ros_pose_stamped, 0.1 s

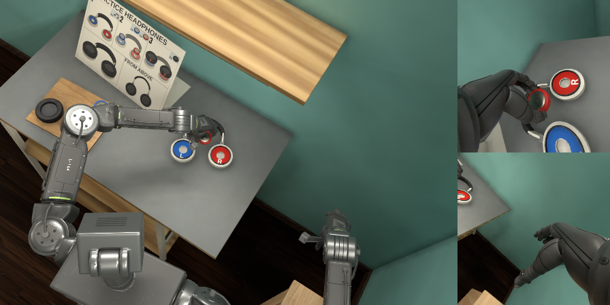R 402 -415 1188, 0 0 -100, 100 0 0, 81, tips 13 -10 103, 18 89 104, 3 90 105, -11 90 102, -24 88 86. L 613 32 955, -1 0 -100, -84 54 1, 43, tips 13 -11 105, 20 -67 105, 5 -67 105, -8 -36 47, -18 -35 43. Base. Camera -41 -186 2341, 42 8 -91, 41 -90 11
right_pose: {position: {x: 0.4016, y: -0.4153, z: 1.1876}, orientation: {x: -0.707, y: -0.707, z: 0.000, w: 0.001}}
right_gripper: {position: 0.0806}
right_thumb: {thumb_x: 0.0125, thumb_y: -0.0103, thumb_z: 0.1033}
right_index: {index_x: 0.0178, index_y: 0.0890, index_z: 0.1043}
right_middle: {middle_x: 0.0033, middle_y: 0.0896, middle_z: 0.1053}
right_ring: {ring_x: -0.0106, ring_y: 0.0899, ring_z: 0.1022}
right_little: {little_x: -0.0237, little_y: 0.0878, little_z: 0.0858}
left_pose: {position: {x: 0.6135, y: 0.0318, z: 0.9551}, orientation: {x: 0.477, y: -0.879, z: -0.002, w: 0.002}}
left_gripper: {position: 0.0427}
left_thumb: {thumb_x: 0.0128, thumb_y: -0.0114, thumb_z: 0.1045}
left_index: {index_x: 0.0201, index_y: -0.0669, index_z: 0.1054}
left_middle: {middle_x: 0.0051, middle_y: -0.0665, middle_z: 0.1053}
left_ring: {ring_x: -0.0082, ring_y: -0.0360, ring_z: 0.0472}
left_little: {little_x: -0.0184, little_y: -0.0351, little_z: 0.0429}
base: {forward: 0.0000, left: 0.0000, turn_left: 0.000}

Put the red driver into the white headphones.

left_pose: {position: {x: 0.6160, y: -0.0198, z: 0.9556}, orientation: {x: 0.429, y: -0.903, z: 0.001, w: 0.002}}
left_gripper: {position: 0.0278}
left_thumb: {thumb_x: 0.0138, thumb_y: -0.0285, thumb_z: 0.1015}
left_index: {index_x: 0.0190, index_y: -0.0571, index_z: 0.1043}
left_middle: {middle_x: 0.0051, middle_y: -0.0587, middle_z: 0.1038}
left_ring: {ring_x: -0.0082, ring_y: -0.0360, ring_z: 0.0470}
left_little: {little_x: -0.0181, little_y: -0.0352, little_z: 0.0430}
